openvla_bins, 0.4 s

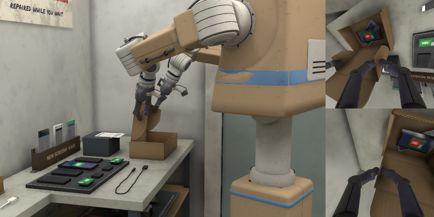R -32 3 1657, -44 80 40, -15 38 -91, 0, tips 0 -8 146, 0 7 145. L -81 30 1479, -16 80 58, -53 43 -73, 0, tips 0 6 145, 0 -9 147. Base. Camera 398, 0 -99 -14

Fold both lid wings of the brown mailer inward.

138 137 120 111 159 157 0 128 128 128 128 128 128 141 136 132 145 93 130 0 128 129 129 128 129 128 128 128 128
